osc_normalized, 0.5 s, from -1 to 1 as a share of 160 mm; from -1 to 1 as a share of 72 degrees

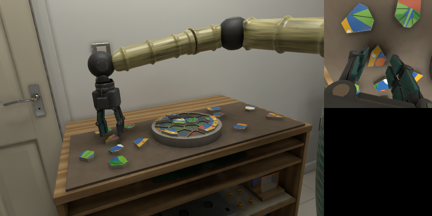R 761 206 55, 0 0 -100, -66 -75 0, 50. Base. Camera 74 440 343, 79 -53 -30, -57 -82 -7

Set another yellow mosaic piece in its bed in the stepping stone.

[-0.001, 0.002, -0.073, -0.002, 0.002, 0.015, 0.10, 0.000, 0.000, 0.000]
